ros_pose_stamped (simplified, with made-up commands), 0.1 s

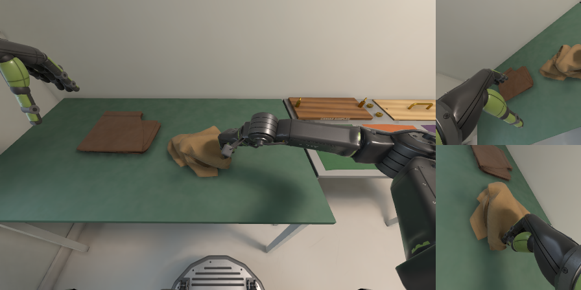R 478 -34 836, 0 -1 -100, 77 64 0, 0, tips 13 57 119, 22 47 124, 3 49 125, -13 47 121, -27 49 109. L 402 341 1115, 0 0 -100, -100 0 0, 96, tips 15 12 123, 21 -106 124, 4 -106 125, -13 -107 122, -28 -104 102. Base. Head 0 48. Camera 100 1 1312, 67 0 -74, 0 -100 0
right_pose: {position: {x: 0.4776, y: -0.0341, z: 0.8363}, orientation: {x: 0.426, y: 0.905, z: -0.003, w: 0.001}}
right_gripper: {position: 0.0000}
right_thumb: {thumb_x: 0.0134, thumb_y: 0.0570, thumb_z: 0.1189}
right_index: {index_x: 0.0215, index_y: 0.0470, index_z: 0.1243}
right_middle: {middle_x: 0.0030, middle_y: 0.0488, middle_z: 0.1249}
right_ring: {ring_x: -0.0127, ring_y: 0.0473, ring_z: 0.1213}
right_little: {little_x: -0.0272, little_y: 0.0491, little_z: 0.1090}
left_pose: {position: {x: 0.4018, y: 0.3411, z: 1.1147}, orientation: {x: 0.708, y: -0.707, z: 0.000, w: 0.001}}
left_gripper: {position: 0.0960}
left_thumb: {thumb_x: 0.0150, thumb_y: 0.0120, thumb_z: 0.1231}
left_index: {index_x: 0.0211, index_y: -0.1056, index_z: 0.1242}
left_middle: {middle_x: 0.0040, middle_y: -0.1062, middle_z: 0.1253}
left_ring: {ring_x: -0.0126, ring_y: -0.1069, ring_z: 0.1215}
left_little: {little_x: -0.0282, little_y: -0.1044, little_z: 0.1022}
base: {forward: 0.0000, left: 0.0000, turn_left: 0.000}
head: {pan: -0.001, tilt: 0.839}

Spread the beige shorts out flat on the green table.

right_pose: {position: {x: 0.4756, y: -0.0382, z: 0.8418}, orientation: {x: 0.426, y: 0.905, z: -0.003, w: 0.000}}
right_thumb: {thumb_x: 0.0184, thumb_y: 0.0725, thumb_z: 0.1096}
right_index: {index_x: 0.0188, index_y: 0.0336, index_z: 0.1176}
right_middle: {middle_x: 0.0046, middle_y: 0.0415, middle_z: 0.1207}
right_ring: {ring_x: -0.0127, ring_y: 0.0474, ring_z: 0.1216}
right_little: {little_x: -0.0275, little_y: 0.0493, little_z: 0.1090}
left_pose: {position: {x: 0.4021, y: 0.3414, z: 1.1144}, orientation: {x: 0.708, y: -0.707, z: 0.000, w: 0.001}}
